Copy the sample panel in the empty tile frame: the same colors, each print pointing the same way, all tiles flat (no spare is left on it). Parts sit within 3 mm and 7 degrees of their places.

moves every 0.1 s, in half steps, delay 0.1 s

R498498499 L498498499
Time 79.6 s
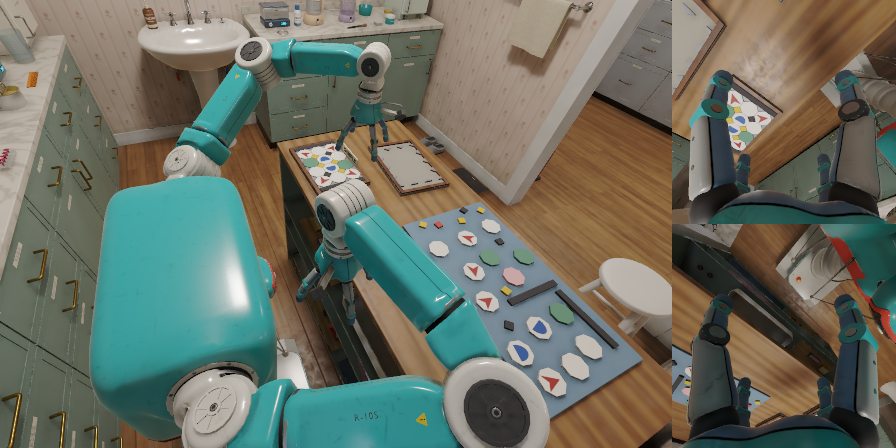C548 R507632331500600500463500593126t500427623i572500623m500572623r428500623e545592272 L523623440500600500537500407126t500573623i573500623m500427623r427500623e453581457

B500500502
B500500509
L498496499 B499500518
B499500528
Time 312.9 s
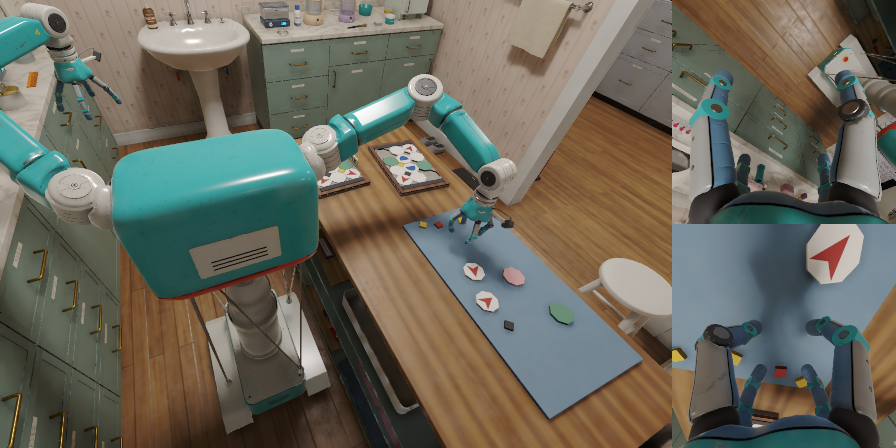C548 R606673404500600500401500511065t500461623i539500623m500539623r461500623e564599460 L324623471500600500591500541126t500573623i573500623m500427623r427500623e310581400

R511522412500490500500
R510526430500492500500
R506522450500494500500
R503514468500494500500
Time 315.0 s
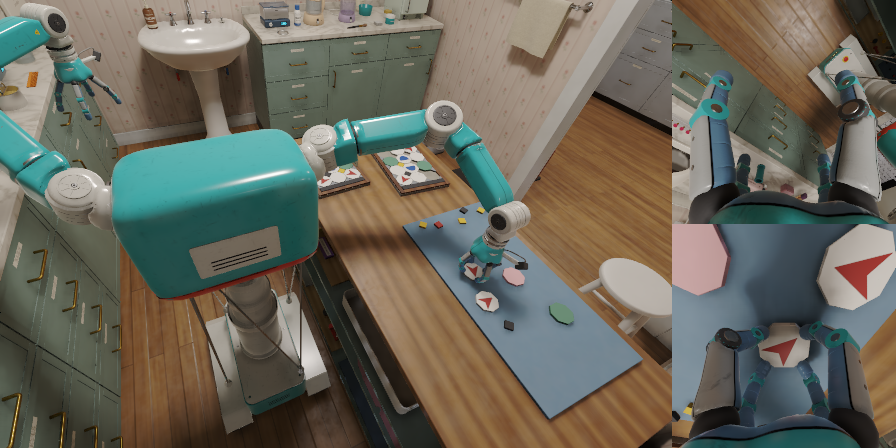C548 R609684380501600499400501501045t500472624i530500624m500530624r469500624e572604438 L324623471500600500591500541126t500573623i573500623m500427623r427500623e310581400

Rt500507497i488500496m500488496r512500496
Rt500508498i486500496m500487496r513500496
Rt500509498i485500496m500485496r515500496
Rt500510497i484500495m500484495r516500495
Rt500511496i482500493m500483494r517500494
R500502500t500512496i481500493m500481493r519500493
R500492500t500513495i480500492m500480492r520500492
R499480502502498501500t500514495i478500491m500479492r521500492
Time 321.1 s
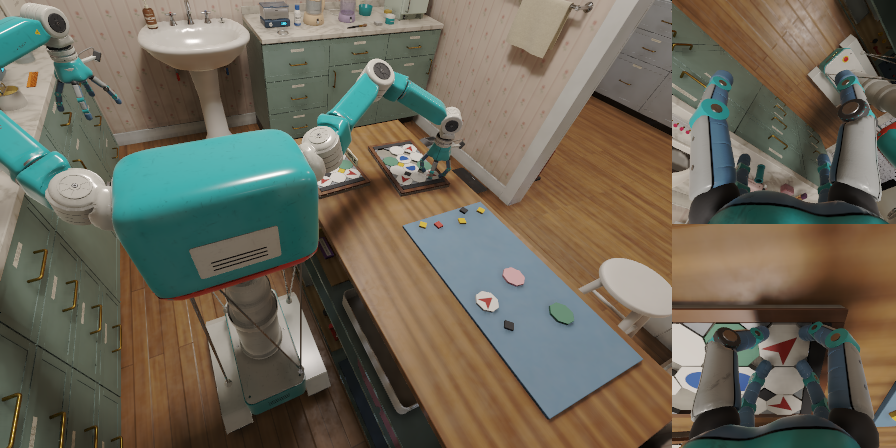C548 R600683491500600500458500409050t500468623i531500623m500531623r469500623e533602494 L324623471500600500591500541126t500573623i573500623m500427623r427500623e310581400

R501498498i501500500m500501500r499500500
Rt500501500
Rt500501500
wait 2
R501486498
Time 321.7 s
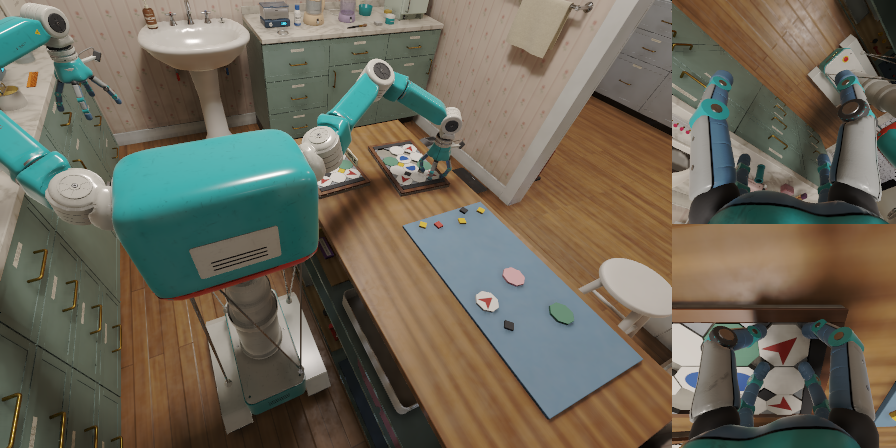C548 R600683491500600500458500409054t500466623i534500623m500534623r466500623e533602494 L324623471500600500591500541126t500573623i573500623m500427623r427500623e310581400

R503474497
R511462483500504500500
R525458464500506500500t500504500i495500500m500495500r504500500
R542464442500508500500t500512500i487500500m500488500r512500500
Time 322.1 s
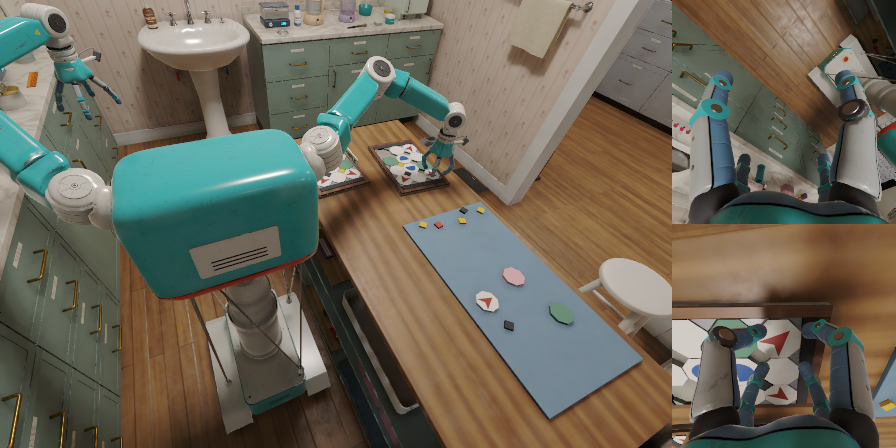C548 R602677488500600500456500410054t500466623i534500623m500534623r466500623e533600494 L324623471500600500591500541126t500573623i573500623m500427623r427500623e310581400

R555474427500510500500t500505500i495500500m500495500r505500500
R562486416500512500500t500507498i489500497m500489497r511500497
R565494413500512500500t500503500i496500500m500496500r503500500
R566498411500512500500t500505499i492500498m500492498r507500498
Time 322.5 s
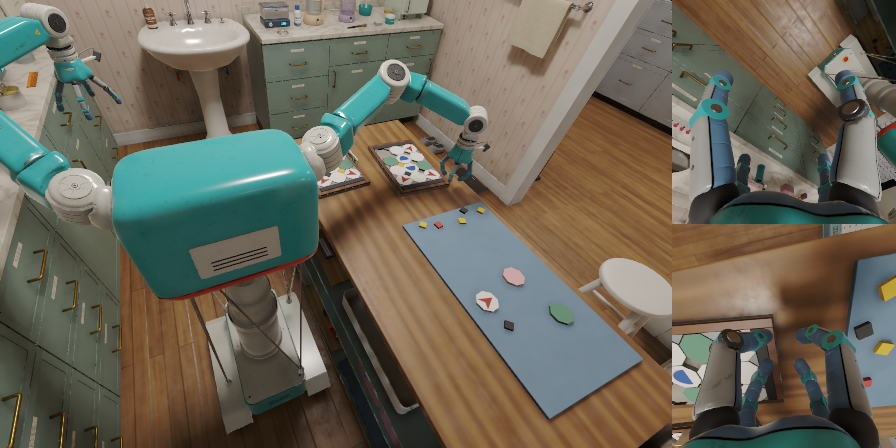C548 R614673472500600500449500414036t500475622i524500622m500524622r475500622e543599486 L324623471500600500591500541126t500573623i573500623m500427623r427500623e310581400

R566502411500510500500t500512496i483500493m500484493r516500493
R562512416500510500500t500501500i499500500m500499500r501500500
R556522425500510500500t500506497i490500496m500490496r510500496
R545524440501510498500t500495503i508500504m500508504r493500504
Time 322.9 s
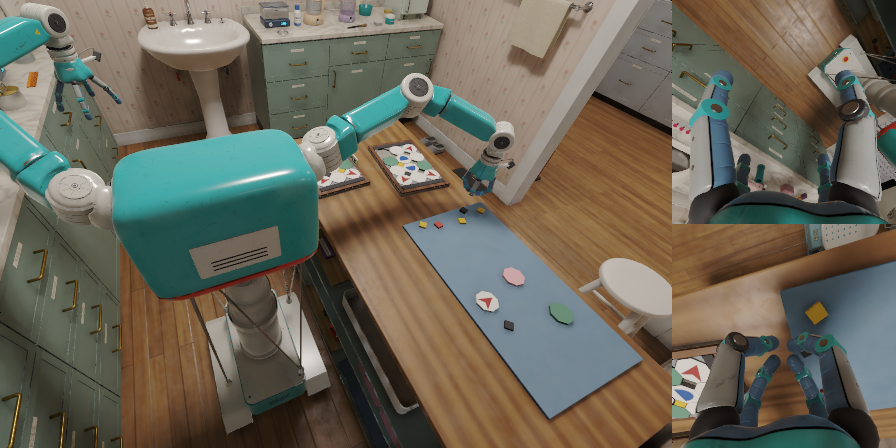C548 R627675453499600500442500418019t500482621i515500620m500515620r484500620e558601471 L324623471500600500591500541126t500573623i573500623m500427623r427500623e310581400

R534522456501510498500
R522514473
R513508485498504499500
R504504493
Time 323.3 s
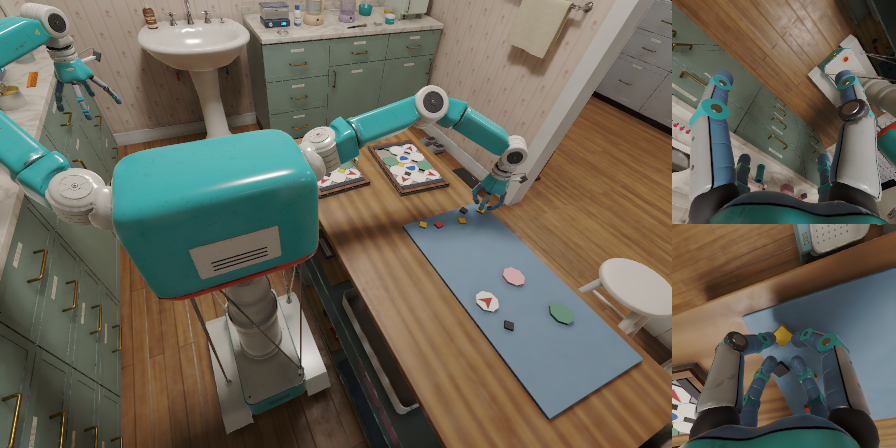C548 R634679444500600500438500422028t500479623i520500623m500521623r479500622e566603458 L324623471500600500591500541126t500573623i573500623m500427623r427500623e310581400

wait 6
R500498500
hold
hold
R500506506502498501500
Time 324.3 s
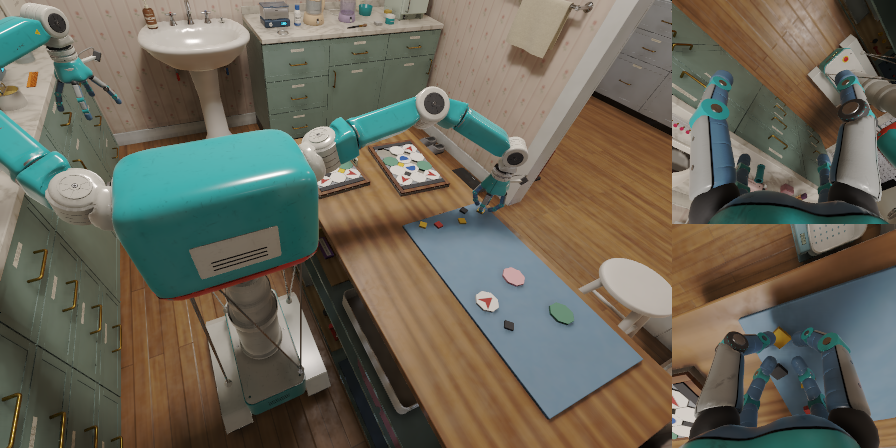C548 R634679444500600500437500422029t500478623i521500623m500521623r479500623e566603457 L324623471500600500591500541126t500573623i573500623m500427623r427500623e310581400

R501512511
R503514505
R500514500t500504500i496500500m500497500r503500500
R501508498t500505500m500496500r504500500
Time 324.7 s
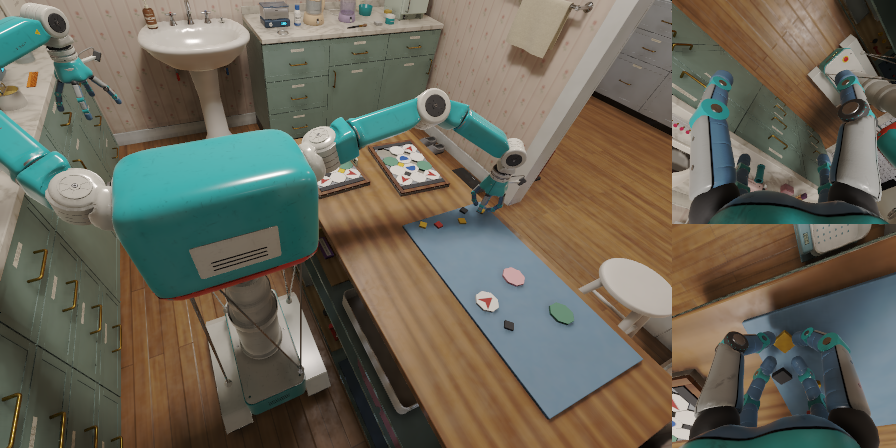C548 R634682446500600500438500422029t500478623i521500623m500521623r479500623e567603456 L324623471500600500591500541126t500573623i573500623m500427623r427500623e310581400

R500504500t500505500i495500500
Rt500505500i495500500m500496500r504500500e502496492
R501500498t500505500i495500500m500496500r504500500
R501500498t500505500i495500500m500496500r504500500
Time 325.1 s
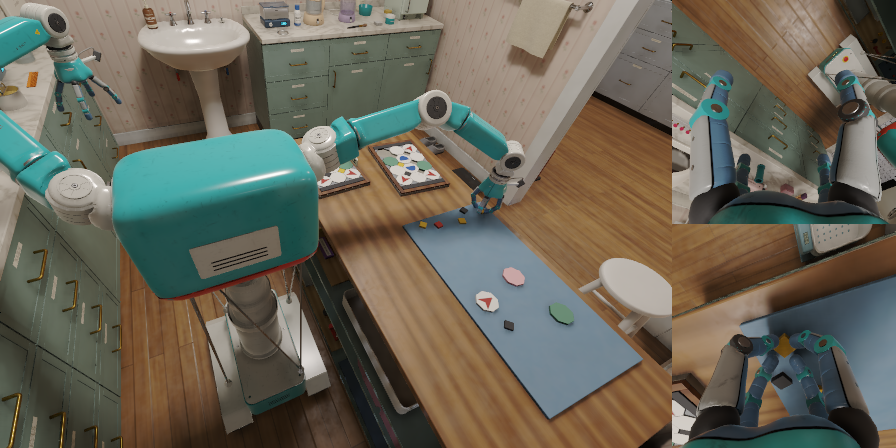C548 R634684445500600500438500422020t500484623i517500623m500518623r482500623e567603454 L324623471500600500591500541126t500573623i573500623m500427623r427500623e310581400

Ri501500500m500495500r504500500
R501500498t500500499m500495500r504500500
R501502498t500499499m500501500r505500500
Rt500506497i493500497m500495497r505500497
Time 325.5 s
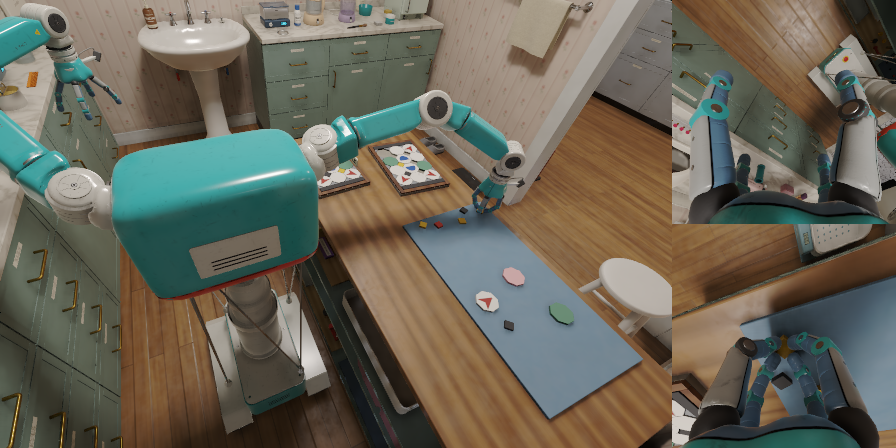C548 R634684445500600500438500422014t500487624i515500623m500514624r486500623e568603454 L324623471500600500591500541126t500573623i573500623m500427623r427500623e310581400

Rt500508497i489500496m500492496r508500496
R501502498t500508497m500491496r508500495
Ri491500496m500492496r508500496
R501500498t500506497i490500495m500490495r509500495
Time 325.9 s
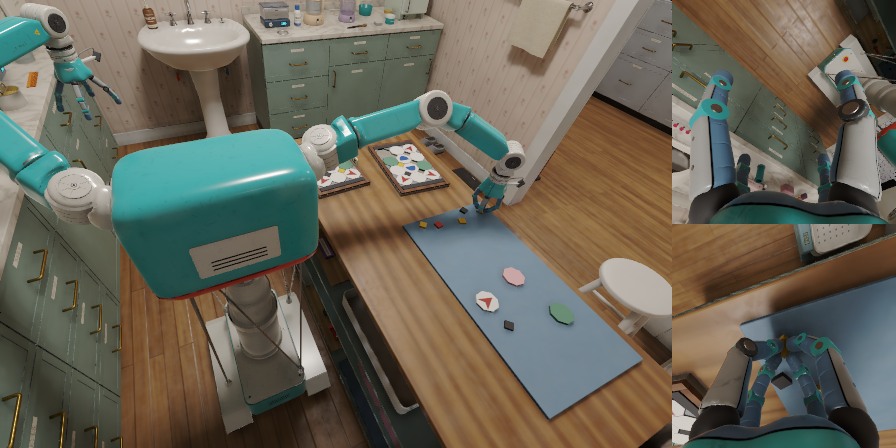C548 R634684445500600500438500422009t500490622i513500622m500513622r488500623e568603454 L324623471500600500591500541126t500573623i573500623m500427623r427500623e310581400

R500490500t500507496i488500494m500489494r510500494
R498478501t500508496i487500494m500488494r512500494
R485464514500498500500t500509496i486500493m500487493r513500493
R472456531500494500500t500510495i485500492m500485492r514500492
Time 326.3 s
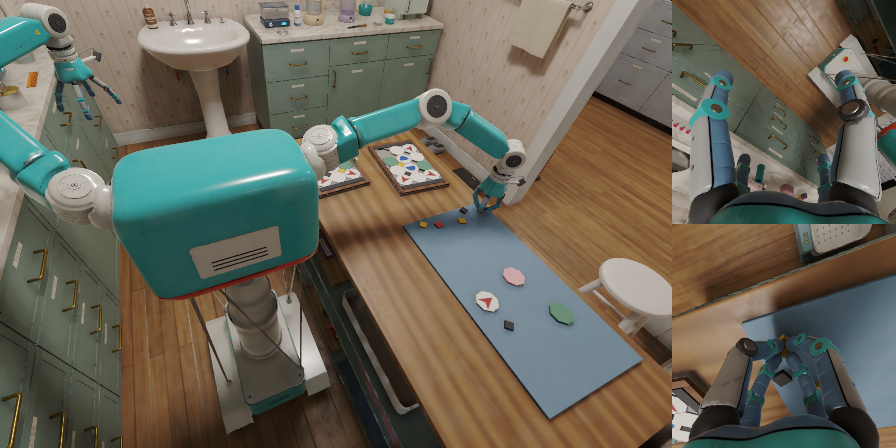C548 R634682446500600500438500422009t500490622i512500623m500513622r488500622e567602455 L324623471500600500591500541126t500573623i573500623m500427623r427500623e310581400

R456462550500494500500t500511494i484500490m500484491r515500491e457474567
R444476563500494500500t500511493i482500489m500483490r517500490
R435486571500492500500t500512492i481500488m500482489r518500489
R432494574500492500500t500513492i480500487m500481488r519500488
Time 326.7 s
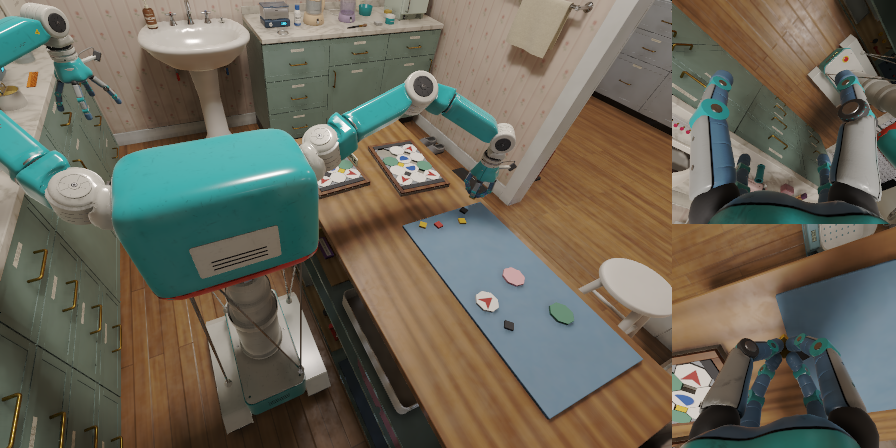C548 R625675456500600500441500419009t500490623i512500623m500513622r488500622e558597470 L324623471500600500591500541126t500573623i573500623m500427623r427500623e310581400

R431496578500492500500t500514491i479500486m500480487r520500487
R432496576499492502500t500515491i478500485m500478486r521500486
R432498576499494502500t500515490i477500484m500477485r522500485
R432500574500494500500t500516489i476500483m500476484r523500484
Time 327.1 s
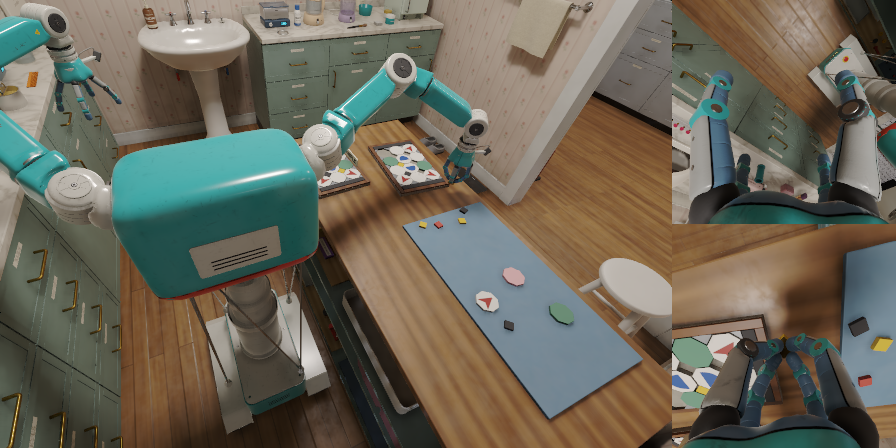C548 R610674473500600500446500416009t500490622i512500623m500513622r488500622e543592483 L324623471500600500591500541126t500573623i573500623m500427623r427500623e310581400

R435506571500492500500
R441512566499492502500
R456518552499494502500
R466520536502494501500
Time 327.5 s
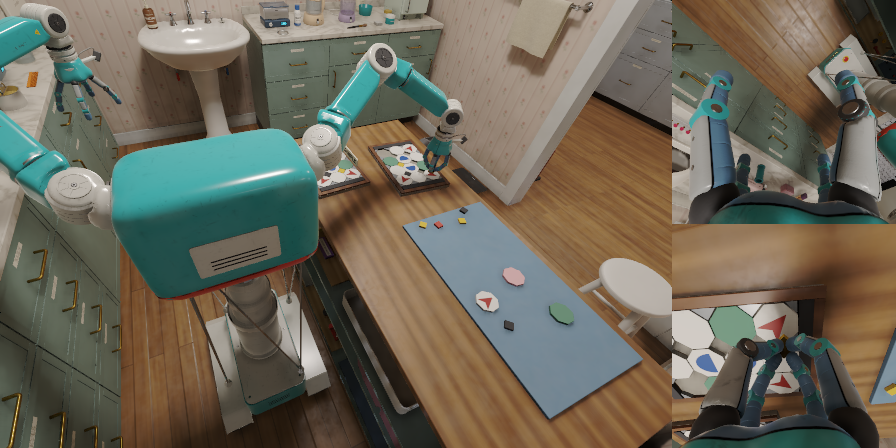C548 R596675489500600500451500413009t500490622i512500623m500513622r488500622e530590491 L324623471500600500591500541126t500573623i573500623m500427623r427500623e310581400

R479514521
R490506512500498500500
R496502505
hold
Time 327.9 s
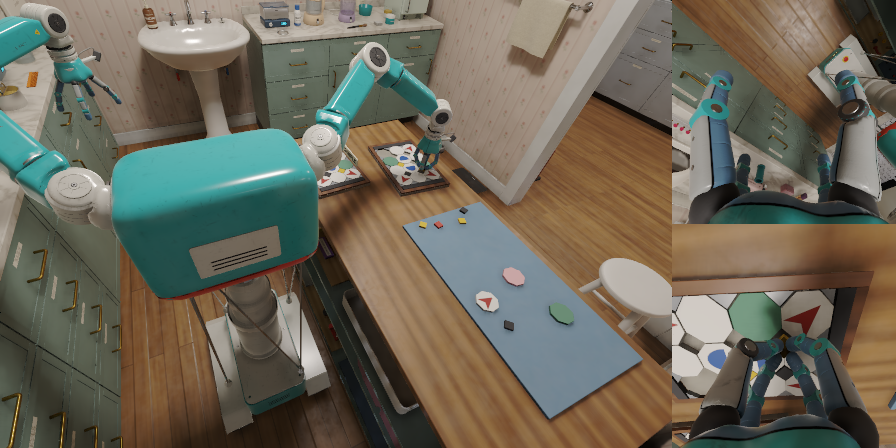C548 R591679495500600500454500411009t500490622i512500623m500513622r488500622e527591493 L324623471500600500591500541126t500573623i573500623m500427623r427500623e310581400

hold
hold
hold
hold
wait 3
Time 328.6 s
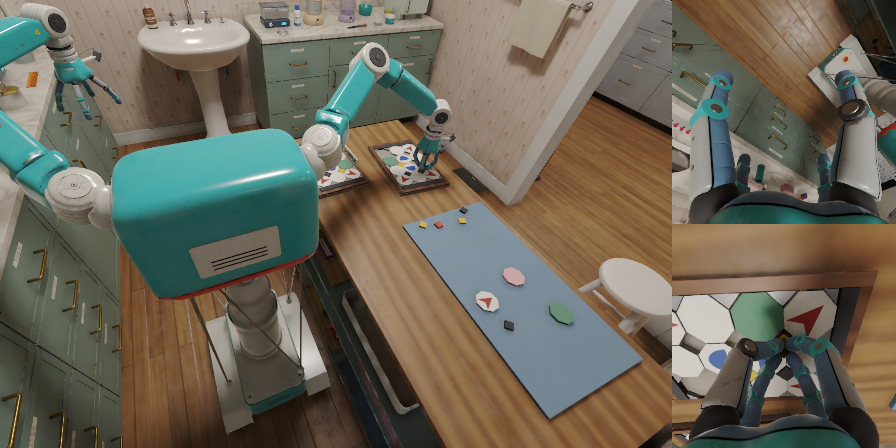C548 R591679496500600500454500411009t500490622i512500623m500513622r488500622e527591493 L324623471500600500591500541126t500573623i573500623m500427623r427500623e310581400

R501496496
hold
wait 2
R500500500500498500500
R501504498500496500500
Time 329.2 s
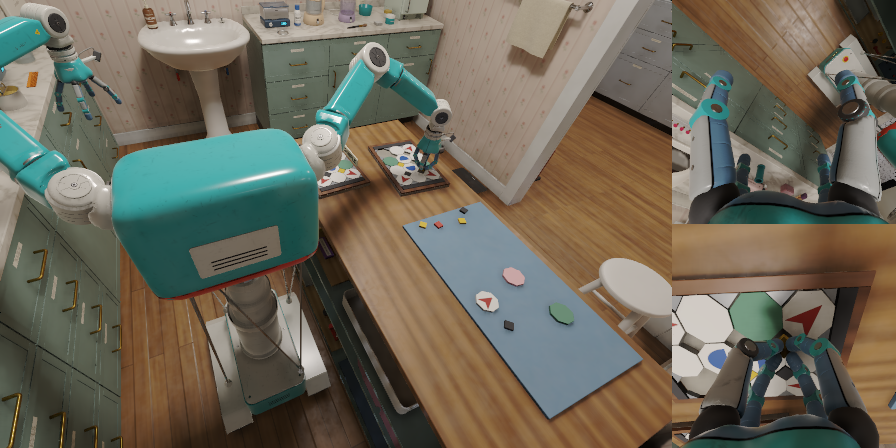C548 R591679495500600500454500411009t500490622i512500623m500513622r488500622e527591493 L324623471500600500591500541126t500573623i573500623m500427623r427500623e310581400

R503508497500496500500
R503508497
R501508498
R500508500
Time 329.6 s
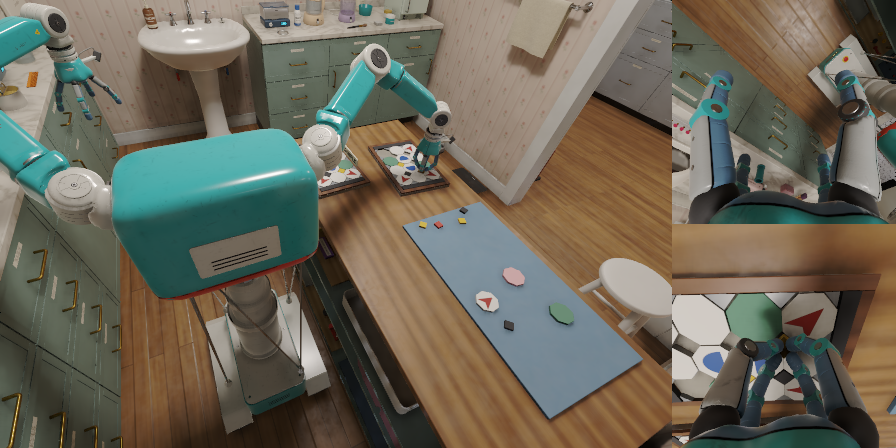C548 R591681495500600500456500410009t500490622i512500623m500513622r488500622e527591493 L324623471500600500591500541126t500573623i573500623m500427623r427500623e310581400

R500506500
R500502500
R500500500
hold
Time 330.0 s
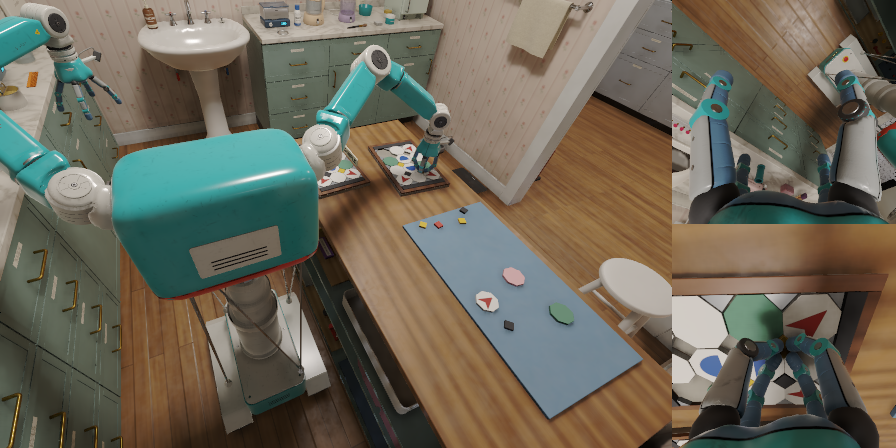C548 R591683495500600500456500410009t500490622i512500623m500513622r488500622e528592493 L324623471500600500591500541126t500573623i573500623m500427623r427500623e310581400

R501498498
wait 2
Rt500515491i478500485m500478486r521500486
R500494500t500508495i486500492m500487493r513500493
R500488500t500499500i497500499m500497499r503500499
R501484498t500493501i505500501m500504501r495500501
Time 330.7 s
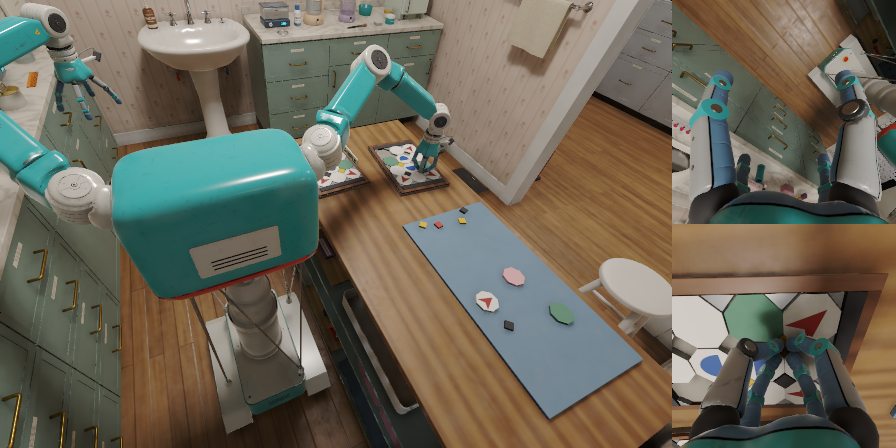C548 R591682495500600500456500410009t500490622i512500623m500513622r488500622e528592493 L324623471500600500591500541126t500573623i573500623m500427623r427500623e310581400

R501482498t500490501i508500500m500507501r493500501
R501482498i508500500m500508501r492500501
R501488498t500496500i505500500m500505500r496500500
Ri501500500m500502500
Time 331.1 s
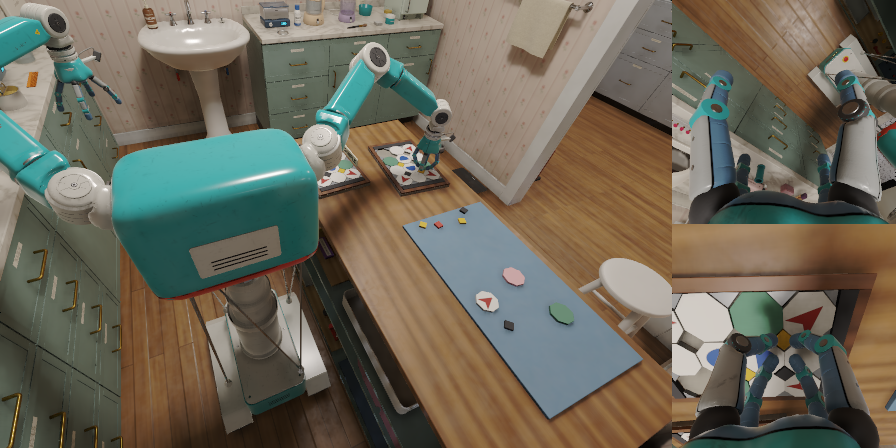C548 R591679495500600500456500410024t500481623i518500623m500518623r482500623e527591493 L324623471500600500591500541126t500573623i573500623m500427623r427500623e310581400

hold
hold
R508478479500492500500t500498500i503500500m500503500r497500500
R517460457500486500500
R526466433502482501500t500498500m500502500
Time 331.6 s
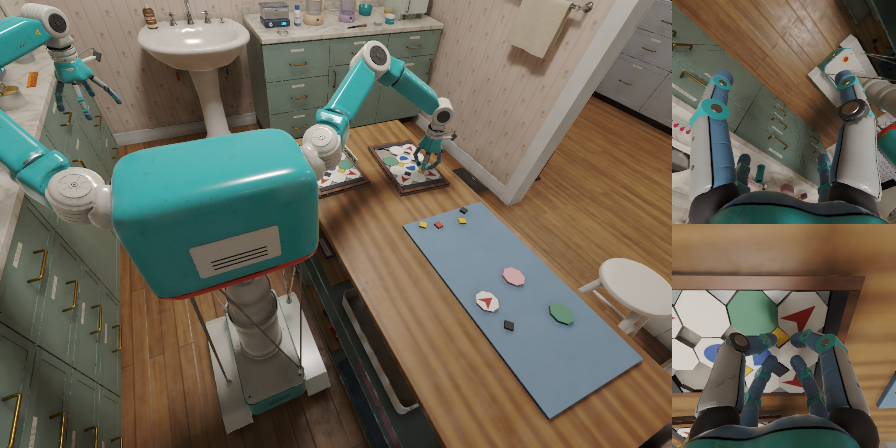C548 R592676492500600500459500409027t500480623i520500623m500520623r480500623e527589492 L324623471500600499591500541126t500573623i573500623m500427623r427500623e310581400

R533480416502480501500
R536492404500478500500
R538496401500478500500
R538498399500478500500e550504465
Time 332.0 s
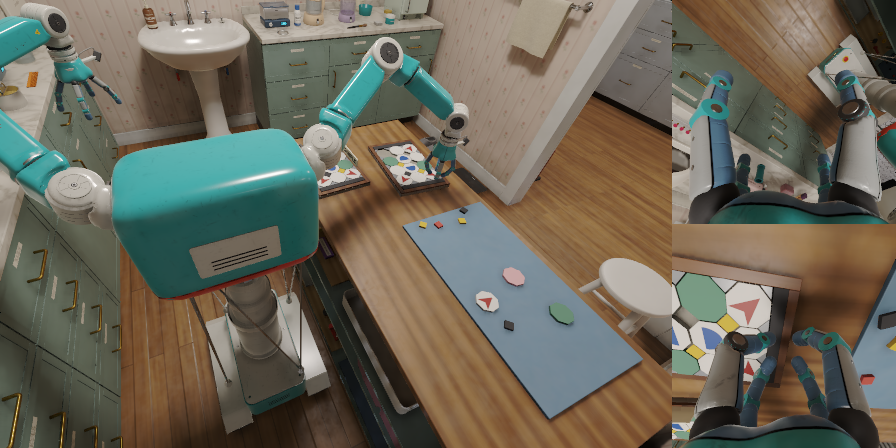C548 R599672474500600500474500403029t500479623i522500623m500521623r478500623e534584486 L324623471500600500591500541126t500573623i573500623m500427623r427500623e310581400

R538498399500478500500
R538496399500478500500
R538498401500478500500
R536512404500478500500
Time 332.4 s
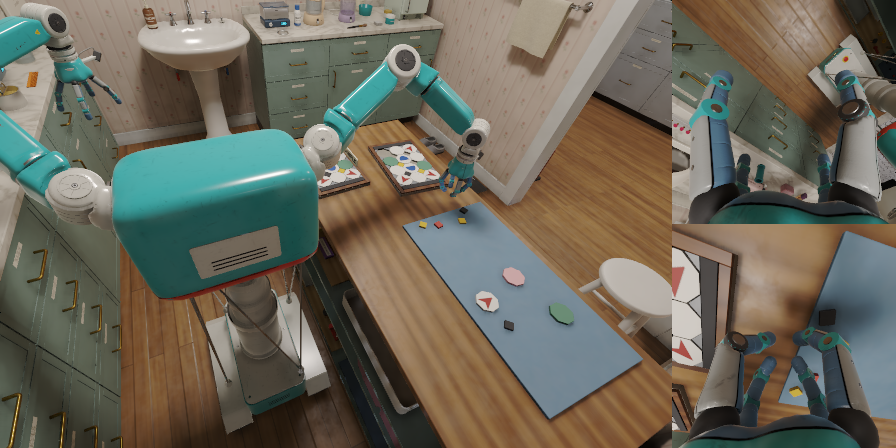C548 R607672451500600500491500400029t500479623i522500623m500521623r478500623e546585477 L324623471500600500591500541126t500573623i573500623m500427623r427500623e310581400

R533524416500480500500
R527524431500480500500
R519520449500482500500
R512514468501488498500
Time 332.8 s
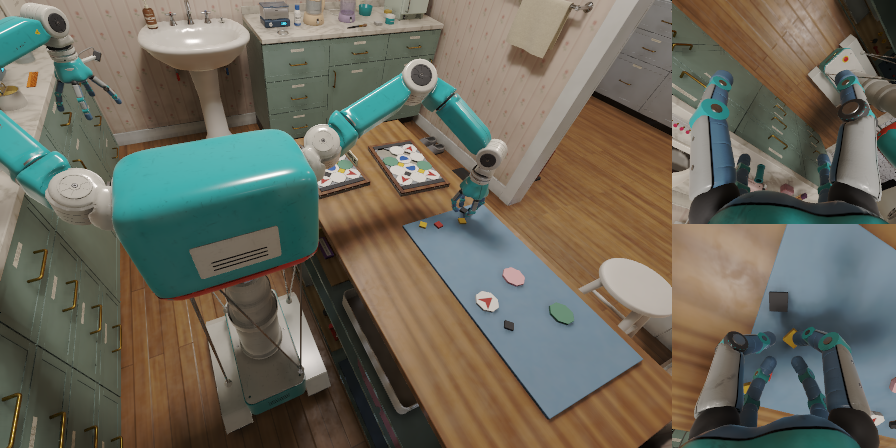C548 R613677434499600501506501400029t500479623i522500623m500521623r478500623e556590467 L324623471500600500591500541126t500573623i573500623m500427623r427500623e310581400

R507508483501494498500
R504502493
hold
hold
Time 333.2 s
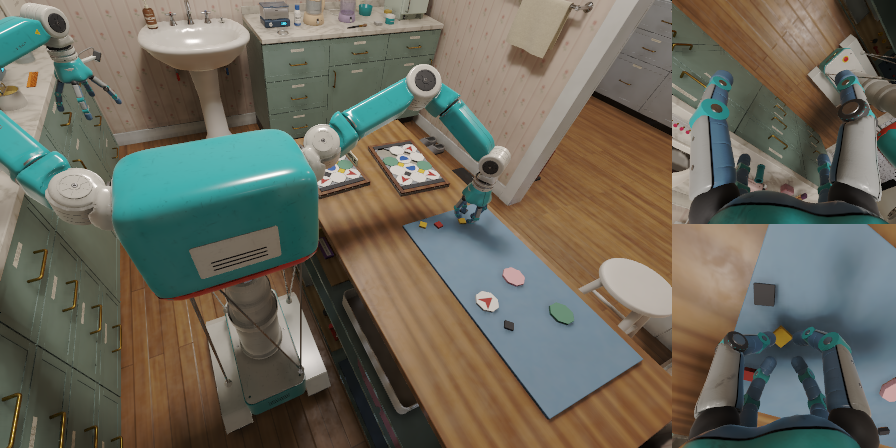C548 R615679430500600501511501401029t500479623i522500623m500521623r478500623e559592464 L324623471500600500591500541126t500573623i573500623m500427623r427500623e310581400

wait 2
R497508503
R496516505498502499500
R499518504
R500516500t500504500i496500500m500496500r504500500
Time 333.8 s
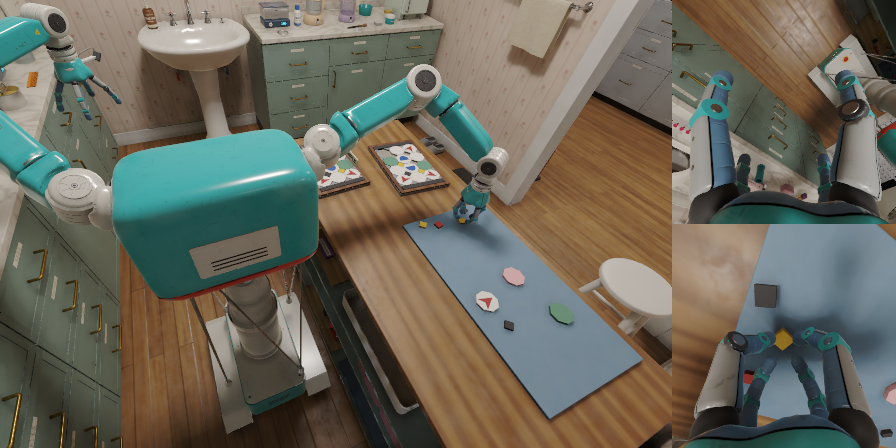C548 R614681431500600500510500401029t500479623i522500623m500521623r478500623e559592464 L324623471500600500591500541126t500573623i573500623m500427623r427500623e310581400

R500510500t500505500i495500500m500495500
R500504500m500495500r505500500
Rt500505500i495500500m500495500r505500500
R501500498t500505500i495500500m500495500r505500500
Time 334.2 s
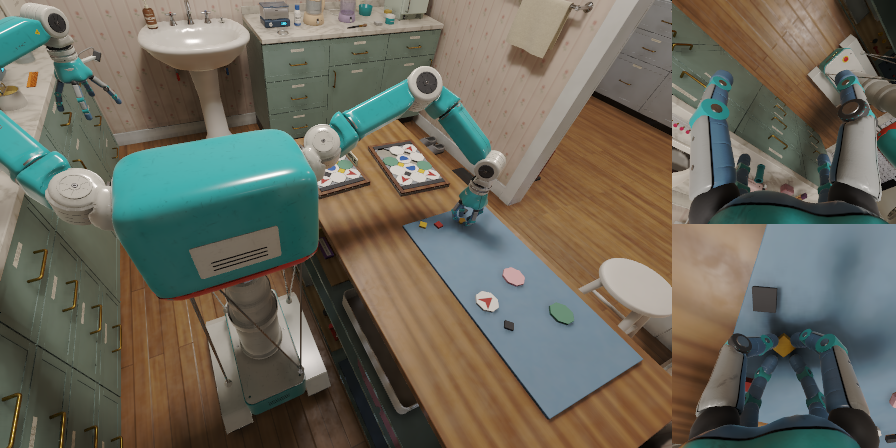C548 R614684431500600500510500400021t500483623i518500623m500518623r482500623e560593463 L324623471500600500591500541126t500573623i573500623m500427623r427500623e310581400

R502500499i495500500m500495500r505500500
Rt500505500i495500500m500494500r505500500
R501502498t500505500i495500500m500499500r505500500
Rt500505500i500500499r500500499
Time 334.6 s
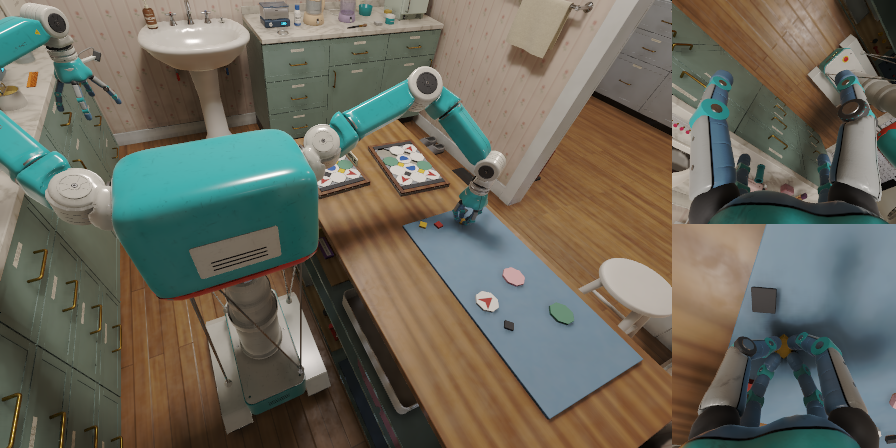C548 R614684431500600500510500400013t500487623i514500624m500514624r486500624e560593463 L324623471500600500591500541126t500573623i573500623m500427623r427500623e310581400

R500504500499502502500t500505500
Rt500504498i493500497m500492497r508500497
Rt500509494i483500492m500482491r517500492
Rt500515489i475500485m500473483r525500485
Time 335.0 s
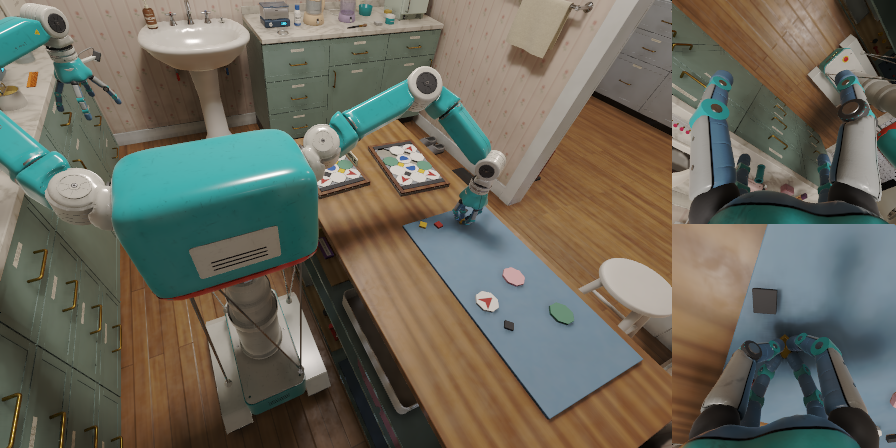C548 R614684432500600500509500400009t500491624i513500622m500514624r487500623e560593463 L324623471501600500591500541126t500573623i573500623m500427623r427500623e310581400

R499502498t500517488i474500482m500473481r526500482
R501492498
R499480502
R492464519500504500500
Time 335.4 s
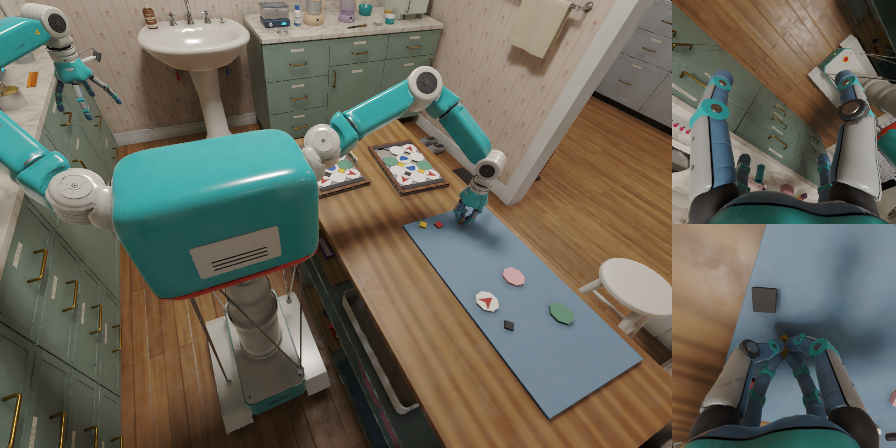C548 R614683432500600499509500400008t500491623i512500623m500513624r488500623e560593463 L324623471500600500591500541126t500573623i573500623m500427623r427500623e310581400

R484456539500510500500
R475462564500514500500
R467474582500516500500
R464486596500518500500
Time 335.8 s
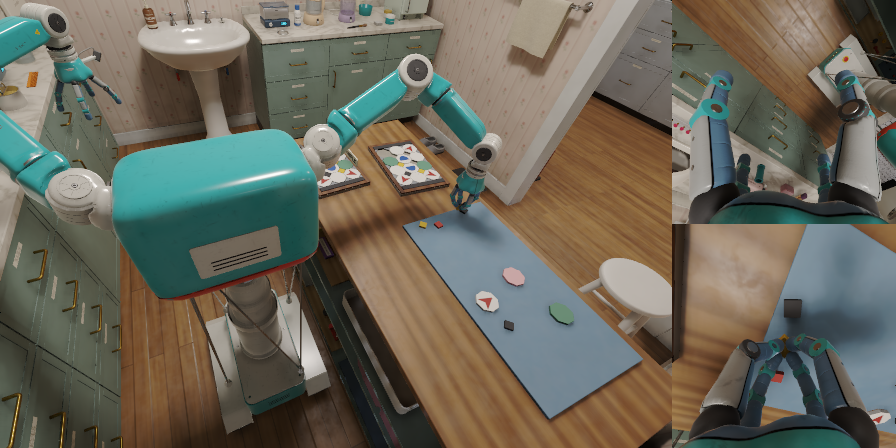C548 R610675443500600500501500400008t500491623i512500623m500513624r488500623e554588470 L324623471500600500591500541126t500573623i573500623m500427623r427500623e310581400

R462494599502518501500
R462498601502518501500e449494545
R462498601500518500500
R462498601500518500500
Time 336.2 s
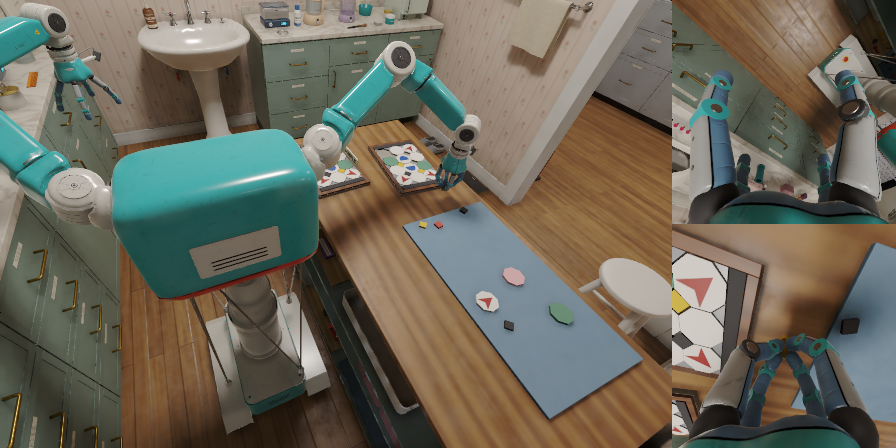C548 R602674465500600500487500401008t500491623i512500623m500513624r488500623e542584480 L324623471500600500591500541126t500573623i573500623m500427623r427500623e310581400

R462498601500516500500
R462496601500516500500
R462498599500518500500
R464504594502518501500
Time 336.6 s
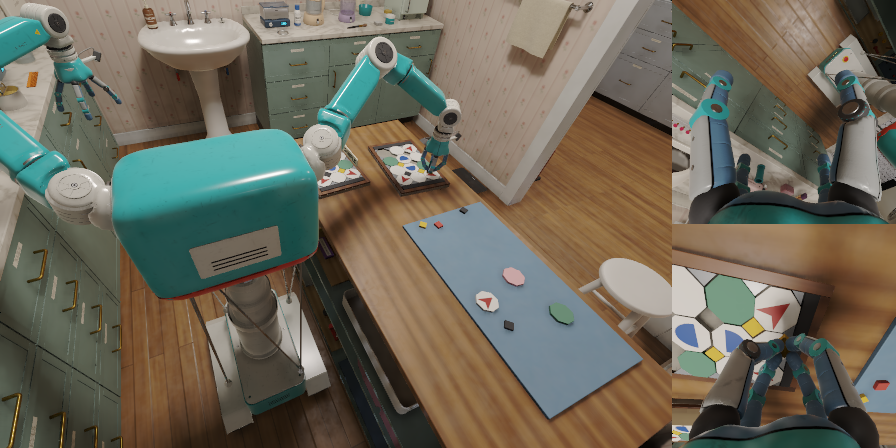C548 R593674488500600500474500403008t500491623i512500623m500513624r488500623e530585489 L324623471500600500591500541126t500573623i573500623m500427623r427500623e310581400

R469508585502518501500
R476514568500516500500
R481518551500514500500
R487514531502510501500
